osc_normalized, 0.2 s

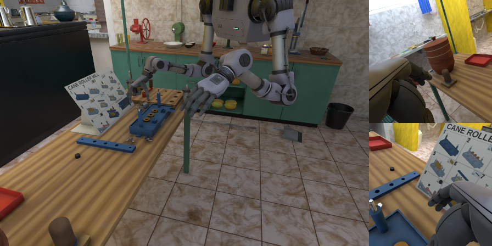R 480 -229 153, 7 41 -91, 93 -35 -8, 83, tips 15 -1 125, 25 97 125, 5 98 125, -11 40 66, -27 37 59. L 458 326 324, 39 -15 -91, -86 -41 -30, 96, tips 15 12 123, 26 -105 124, 5 -106 125, -16 -106 122, -40 -102 103. Base. Camera 821 917 645, -42 -77 -48, -88 48 1

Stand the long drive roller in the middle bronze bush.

[0.040, -0.153, 0.191, -0.022, -0.003, -0.136, -0.53, 0.001, 0.062, 0.006, -0.001, -0.020, 0.005, 0.000, -0.023, 0.000, 0.000, 0.000, -0.013, 0.000, 0.000, 0.000, 0.000, 0.000, 0.000, 0.000, 0.000, 0.000, -1.00, 0.000, 0.000, 0.000, 0.000, 0.000, 0.000, 0.000, 0.000, 0.000, 0.000, 0.000, 0.000, 0.000, 0.000, 0.000, 0.000, 0.000, 0.000]
